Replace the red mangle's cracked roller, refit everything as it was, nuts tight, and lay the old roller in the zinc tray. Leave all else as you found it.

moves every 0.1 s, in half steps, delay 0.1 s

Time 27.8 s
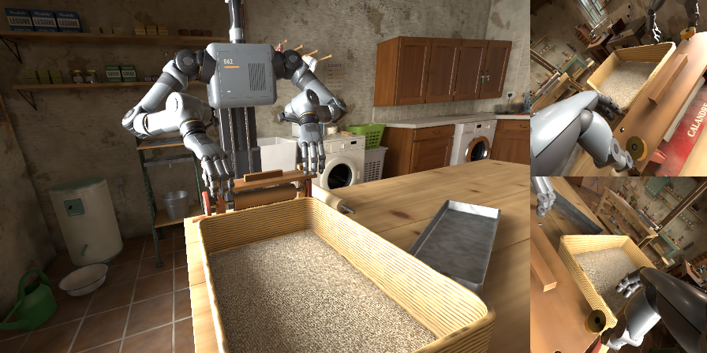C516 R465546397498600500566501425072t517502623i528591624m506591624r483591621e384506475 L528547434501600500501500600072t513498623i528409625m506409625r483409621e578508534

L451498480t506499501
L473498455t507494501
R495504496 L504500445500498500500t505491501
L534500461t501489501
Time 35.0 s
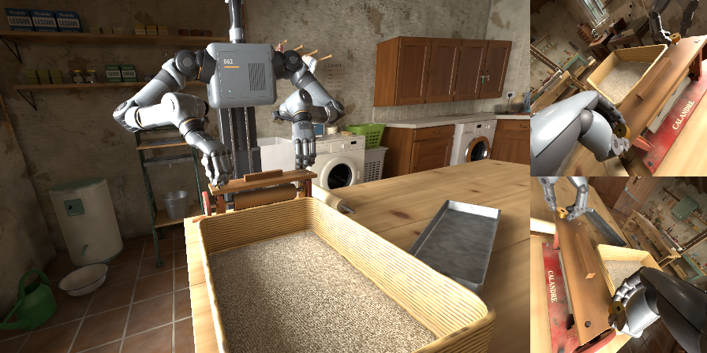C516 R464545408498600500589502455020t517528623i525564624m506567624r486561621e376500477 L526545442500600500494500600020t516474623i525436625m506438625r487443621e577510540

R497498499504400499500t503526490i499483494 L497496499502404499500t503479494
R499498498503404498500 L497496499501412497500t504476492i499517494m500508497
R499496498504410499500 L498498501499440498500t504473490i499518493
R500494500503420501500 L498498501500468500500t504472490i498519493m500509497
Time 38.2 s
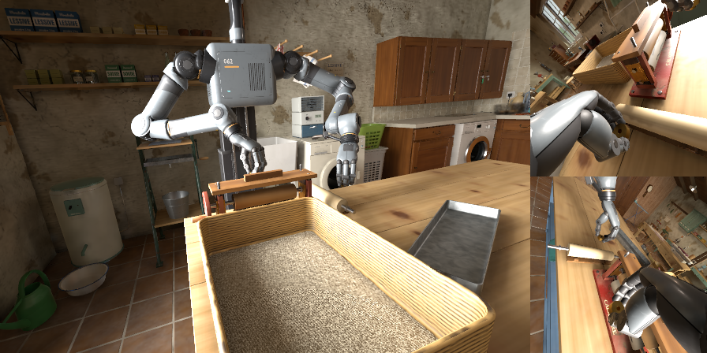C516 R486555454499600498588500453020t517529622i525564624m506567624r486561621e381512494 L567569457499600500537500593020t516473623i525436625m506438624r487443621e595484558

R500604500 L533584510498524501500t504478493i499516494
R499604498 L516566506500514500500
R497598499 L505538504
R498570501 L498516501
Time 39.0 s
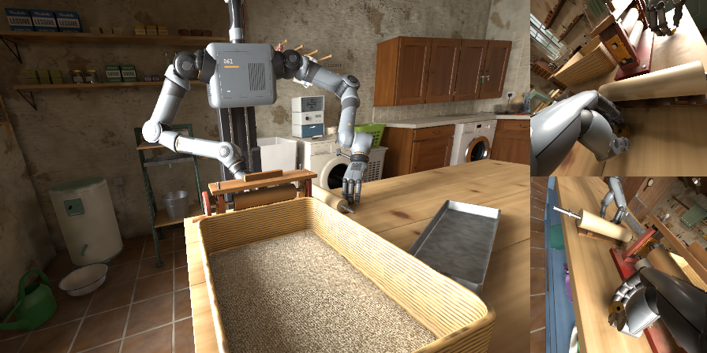C516 R486585455498600497588500452020t517529622i525564624m506567624r486561621e387518503 L573585459499600499550501586020t517473623i525436625m506438624r487443621e596483549

hold
hold
Lt503476492
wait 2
R500500500t501513496i499491497m500494498 Lt501488497i499509498m500504499
Rt499500500i500499500m500499500 L501500502t501500500i500501500m500501500
R502498499t500499500i500501500m500501500r500501500 Lt500501500i500499500m500499500r500499500
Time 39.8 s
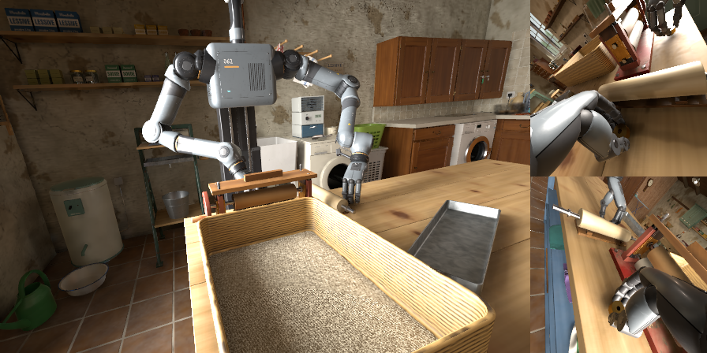C516 R486585455498600497588500452020t517529622i525564624m506567624r486561621e387518502 L573586459499600499550501586020t517474623i525436625m506438624r487443621e596484549

Rt500499500i500502500m500502500r500502500 L500500500t500501500i500499500m500498500r500498500
R503496501t501499500i500502500m500502500r500503500 L502498499t500501500i500498500m500497500r500497500
R501492502t501498500i500503500m500503500r500504500 L502494499t500502500i500497500m500497500r500496500
R500478500t500491500i501509500m500508500r499512500 L500478500t500508500i501490499m500490500r499489500
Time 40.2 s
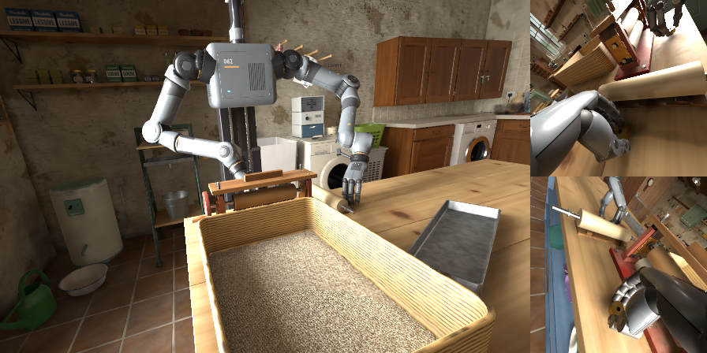C516 R486585455498600497588501452025t517526623i525567625m506569625r486563621e387518502 L573585459499600500550501586025t517476623i525434625m506436625r486442621e596483549

R500460500m500507500r499512500 L500458500i501490499m500489500r499488500
R500432500t500493501m500504500 L500428500t500505500i501493500r499487500
R498408501 L499404498t500501500r499491500
R498394501i500501500 L497394499
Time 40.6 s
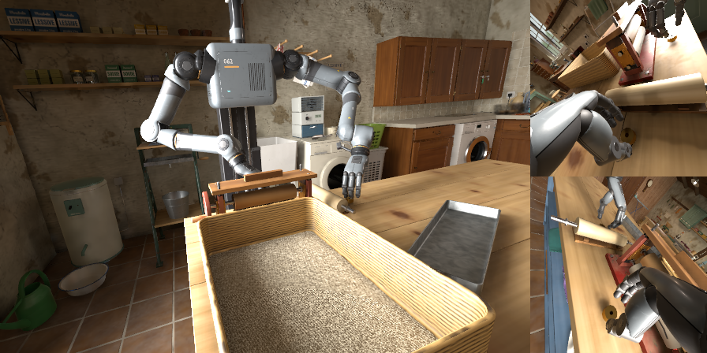C516 R487576454498600497588500452041t517518623i526575625m506576625r485575621e385516501 L573576459499600500550501587042t517483623i526424625m506425625r485429621e598478551

R496394498r500501500 L492394496500498500500
R491396489500496500500 L475400488500492500500
R480404477502490499500 L452414479503486501500e504470502
R459428455503482501500 L429438468503480501500e500512493
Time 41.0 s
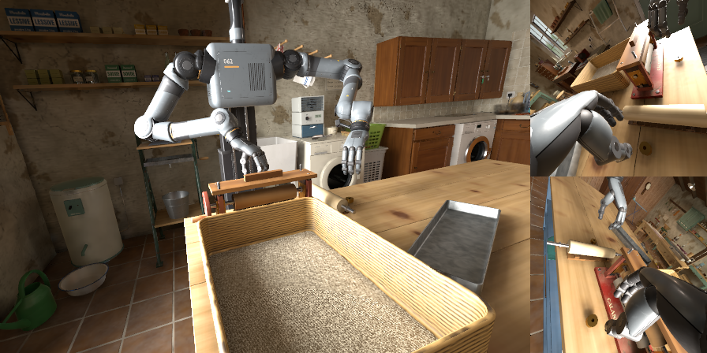C516 R486554454498600497588500453043t517517624i526576625m506576625r485576621e381513497 L571554458499600499548501588043t517483623i526424625m506424625r485424621e601465555

R441454436503474501500 L413460459500476500500
R432478425503468501500 L404478455500472500500
R428490423503466501500e452416460 L404482455500470500500
R427498421503466501500e464422464 L404484455500468500500
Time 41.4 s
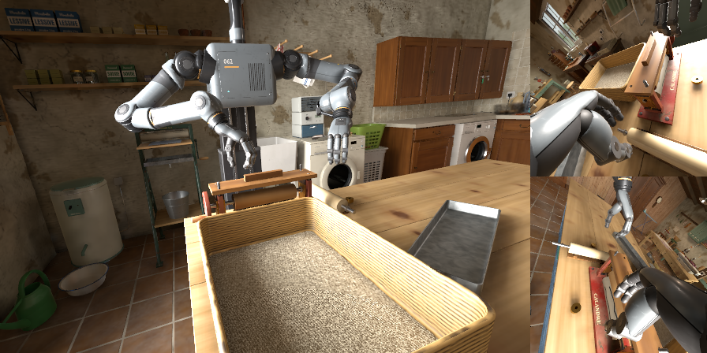C516 R475543442499600498595500470043t517517624i526576625m506576625r485576621e371499486 L553544450500600500532500595043t517483623i526424625m506424625r485424621e599474552

R427498421503466501500e477434465 L402484457498470501500
R427498421503466501500e489450469 L402486457500470500500
R427498421504466499500 L402486457500470500500
R427498421504466499500 L402486457499470498500
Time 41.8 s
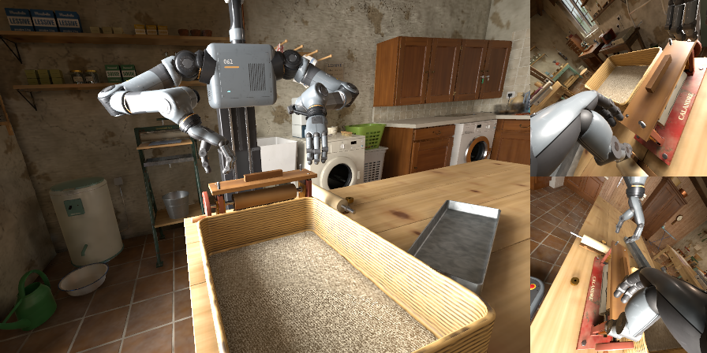C516 R459542425499600499600501495043t517517624i526576625m506576625r485576621e365484478 L533541441499600500510500599043t517483623i526424625m506424625r485424621e591494538

R428498423503466501500 L403486458501472497500
R428500423502466499500 L403486458502472499500
R430508426503466501500 L403490458500472500500e415526410
R443530439501472502500 L411502463500474500500
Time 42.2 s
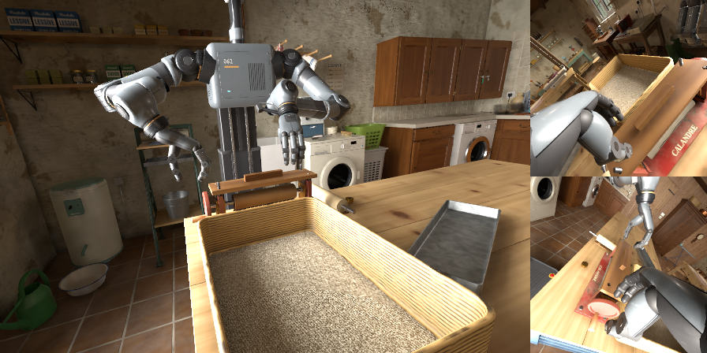C516 R443542408500600500598500519043t517517624i526576625m506576625r485576621e369482471 L512538432500600501488499599043t517483623i526424625m506424625r485424621e574506518

R459546455501480502500 L426514467500478500500
R475540476501488502500 L452514479500486500500
R488520489498494501500 L477508491500492500500
R496506498 L493502500
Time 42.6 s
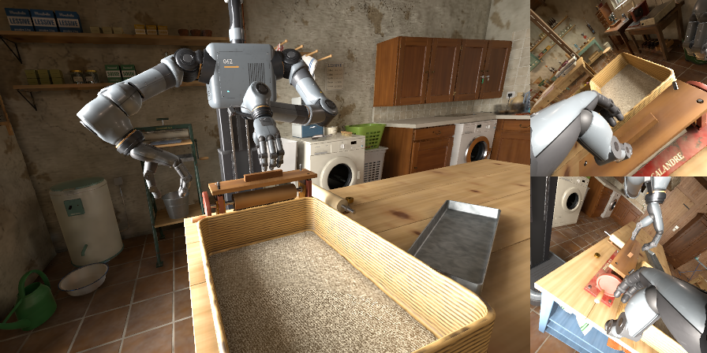C516 R433549398501600502594499535043t517517624i526576625m506576625r485576621e376486464 L496540424500600501472499596043t517483623i526424625m506424625r485424621e558509506

hold
R501500502
hold
hold
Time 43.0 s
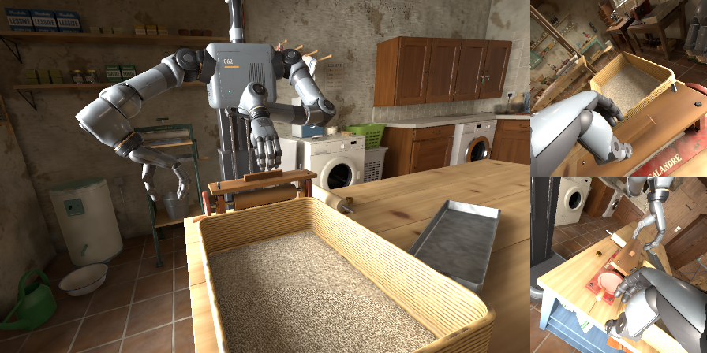C516 R433550398500600501593500536043t517517624i526576625m506576625r485576621e376486464 L495540425500600501471499596043t517483623i526424625m506424625r485424621e557509505

hold
hold
L501510502
L499522503498502501500
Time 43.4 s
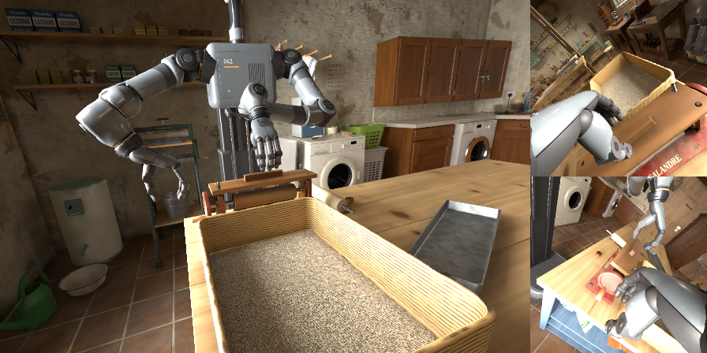C516 R433550398500600501593500536043t517517624i526576625m506576625r485576621e376486464 L495540424500600501471499596043t517483623i526424625m506424625r485424621e557509505

L498532501
L500534500
L500522500
hold
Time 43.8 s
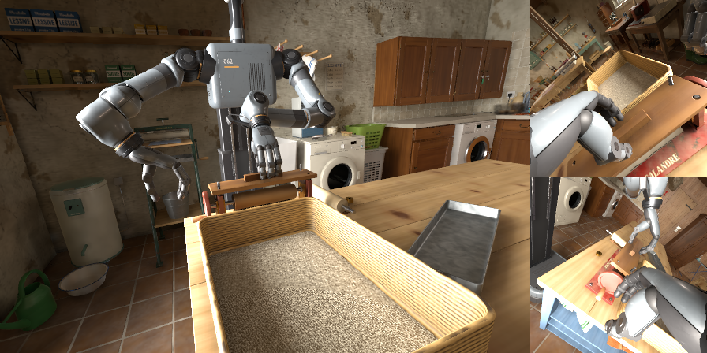C516 R433550398500600501593500536043t517517624i526576625m506576625r485576621e376486464 L495547425500600500472500596043t517483623i526424625m506424625r485424621e557510507

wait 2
Lt500494500i499506500m500505500r500505500
hold
Li499506500m500505500
Lt500496500i499507500m500505500r500505500
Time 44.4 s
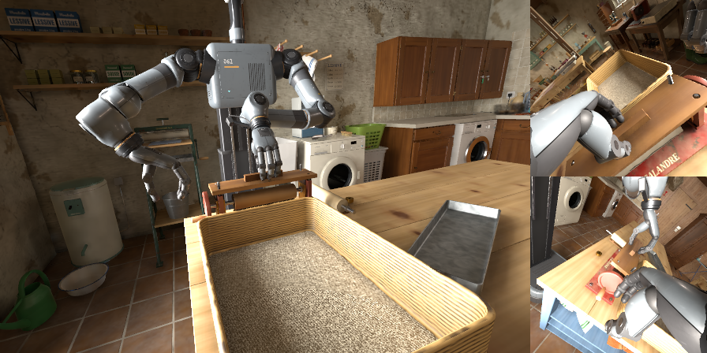C516 R433550398500600501593500536043t517517624i526576625m506576625r485576621e376486464 L495547425500600500472500596033t517478623i526429625m506428625r485428621e557511507

Lt500497500i499506500m500505500r500505500
Lt500497500i499507500m500505500
Lt500496500i499507499m500505500r500505500
Lt500496500i499507499m500505500r500505500
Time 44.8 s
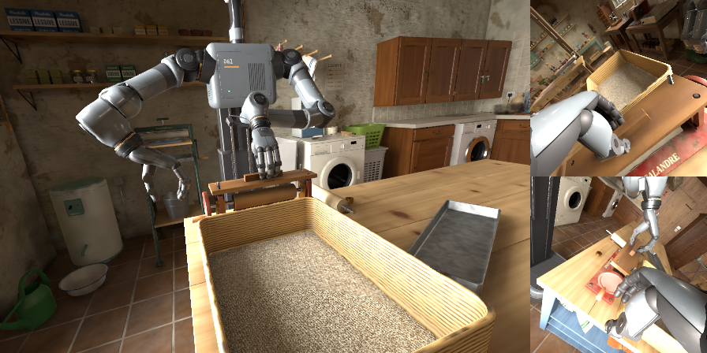C516 R433550398500600501593500536043t517517624i526576625m506576625r485576621e376486464 L495547425500600500472500596023t517475623i525436625m506434625r486433621e557511507

Lt500496500m500505500
Lt500496500i500501500m500506500r500505500
Lt500496500i500499500m500505500r500505500
Lt500493498i500505499m500502499r501506500
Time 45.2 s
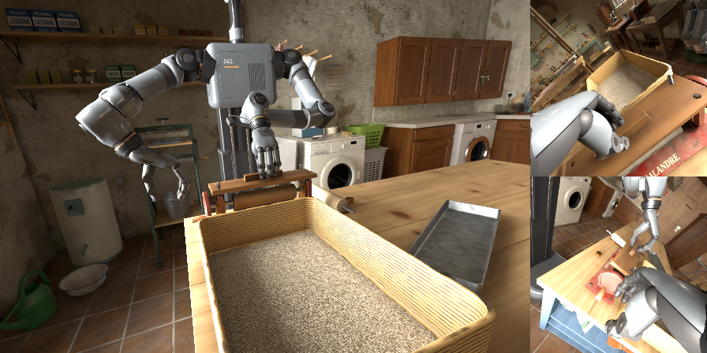C516 R433550398500600501593500536043t517517624i526576625m506576625r485576621e376486464 L495547424500600500472500596014t517471624i525440625m506440625r486439621e557511507

Lt503475490i499516494m500506496r501506500
Lt505460479i498526488m500512493
Lt507456475i498528486m500513493r501508497
Lt507456475i498529485m500514493r501509496
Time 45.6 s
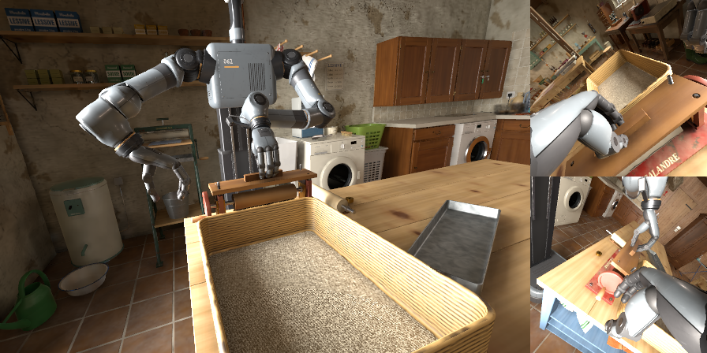C516 R433550398500600501593500536043t517517624i526576625m506576625r485576621e376486464 L495547424500600500472500596010t517467623i525441625m506441624r486442622e557511507

L501494502r501510496
L503482501t507457475r501509496
L503464501t507458476m500514494e506490487
L503444501t506459478i498527486m500513494e505486482
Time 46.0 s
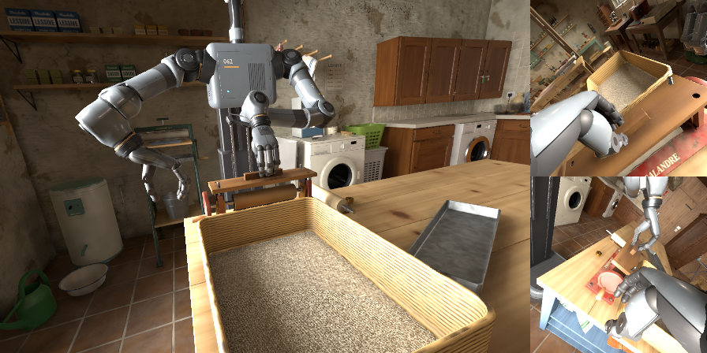C516 R433550398500600501593500536043t517517624i526576625m506576625r485576621e376486464 L495545424500600500472500596009t517467623i525441625m506442624r487443621e557510507

L503436501t506461479i498526487m500512494e501486483
L506434501t506463481i498525488r501507497e498486482
L532444508t505465483i498524489m500510495e517488496
L569460517t504466484i498523490r500506498e544492524
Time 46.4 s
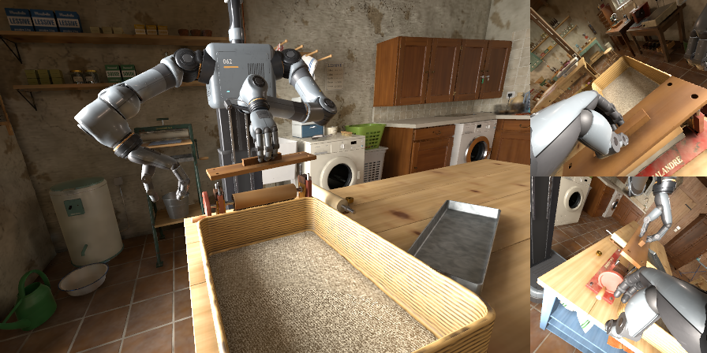C516 R432550398500600501593499536043t517517624i526576625m506576625r485576621e376486464 L495532424500600500472500596010t517468623i525441625m506442624r487444621e558508504

L596478523t504467485i498522490m500509496e563494549
L607490525t504468485e568492563
L609500524t504469486i498521490e568488570
L607504525t504470487i498521491e565484574
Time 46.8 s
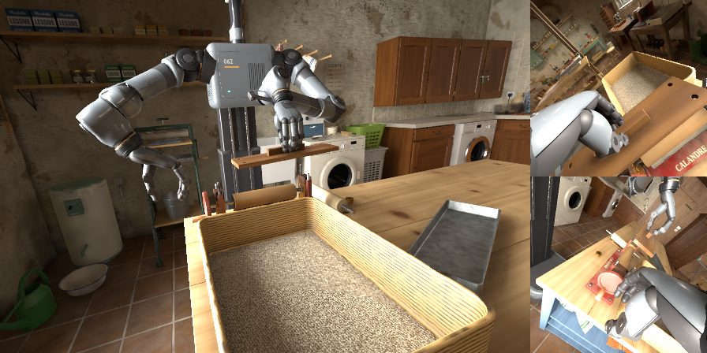C516 R433550398500600501593500536043t517517624i526576625m506576625r485576621e376486464 L516528429499600500472500596010t517468623i525441625m506442624r487444621e570506513

R498500501 L607504525m500508496e559480576
L607504525t504469486e552474576
L609504524e548470576
L610504526e545464576
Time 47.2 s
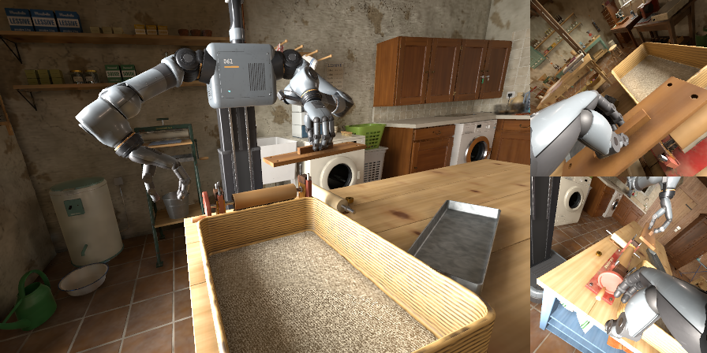C516 R433550398500600501593500536043t517517624i526576625m506576625r485576621e376486464 L539530434499600500472500596010t518468623i525441625m506442624r487444621e583502529

L610504526e538460573
L609504527e533458572
R500500500 L607504525e528456565
L607504525e524454558
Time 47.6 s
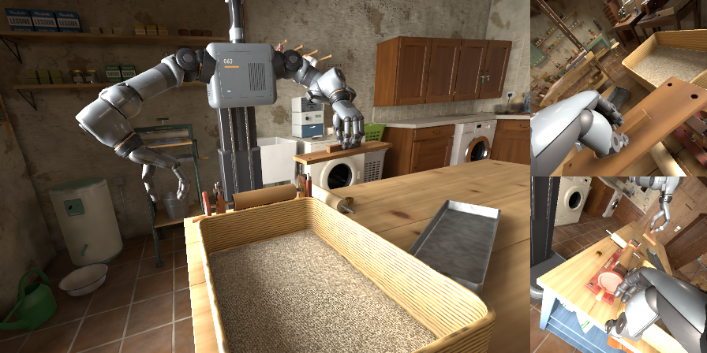C516 R433550398500600501593500536043t517517624i526576625m506576625r485576621e376486464 L562531439499600500472500596010t518468623i525441625m506442624r487444621e591494545

L609504524e519452555
L610504526
L610504526
L607506525
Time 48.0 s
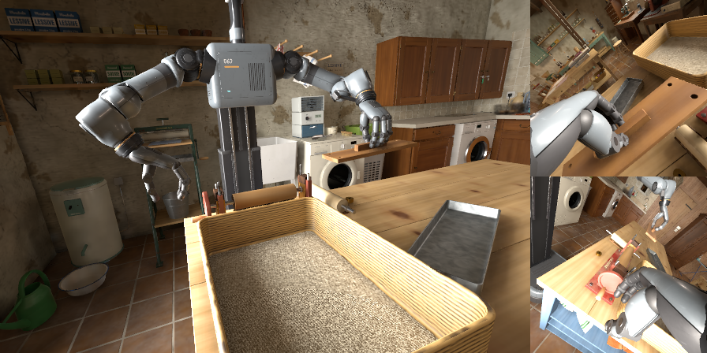C516 R433550398500600501593500536043t517517624i526576625m506576625r485576621e376486464 L586532444499600500472500596010t518468623i525441625m506442624r487444621e595484557

L602518524
L595538521
L573566517t503468486i498522490
L543590510
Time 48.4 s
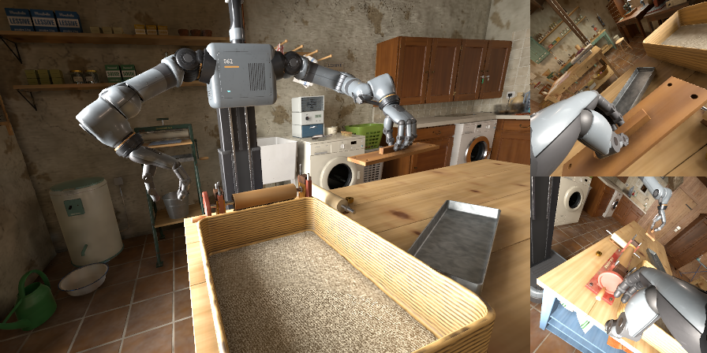C516 R433550398500600501593500536043t517517624i526576625m506576625r485576621e376486464 L608538449499600500472500596010t517468623i525441625m506442624r487444621e597478562

L518606505
L504610502
L497610499
L496610501
